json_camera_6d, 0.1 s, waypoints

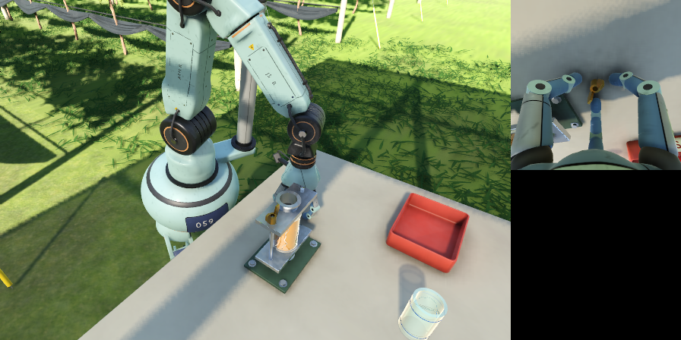R 113 101 802, 1 80 60, 99 -8 10, 46, tips 0 -32 146, 27 16 146, -26 15 146. Camera 581, 0 -80 -60
{"arm": {"position": [0.113, 0.101, 0.802], "rotation": [-0.130, -0.595, 0.793, 0.992, -0.083, 0.099], "gripper": 0.046, "thumb": [0.000, -0.032, 0.146], "index": [0.027, 0.016, 0.146], "middle": [-0.026, 0.015, 0.146]}}

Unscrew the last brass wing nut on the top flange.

{"arm": {"position": [0.112, 0.101, 0.802], "rotation": [-0.130, -0.595, 0.793, 0.992, -0.083, 0.100], "gripper": 0.050, "thumb": [0.000, -0.032, 0.147], "index": [0.028, 0.016, 0.146], "middle": [-0.028, 0.017, 0.147]}}
